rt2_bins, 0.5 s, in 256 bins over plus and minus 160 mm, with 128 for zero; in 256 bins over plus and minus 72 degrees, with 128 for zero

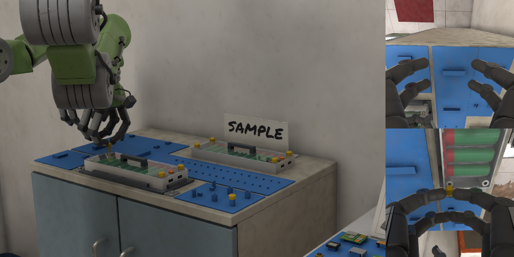R 433 123 48, 0 17 -98, -100 1 0, 7, tips 19 -11 132, 18 11 131, -18 6 129, -18 -6 129. L 507 260 67, 0 0 -100, 100 -1 0, 59, tips 18 38 139, 18 -38 138, -18 -38 139, -18 37 138. Base. Camera -505 -939 427, 74 63 -24, 64 -77 -4

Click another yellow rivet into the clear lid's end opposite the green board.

0 128 127 124 128 128 128 255 128 128 128 128 128 128 128 128 128 128 128 128 128 128 128 128 128 128 135 128 128 128 128 128 128 128 128 128 128 128 128 128 128 128
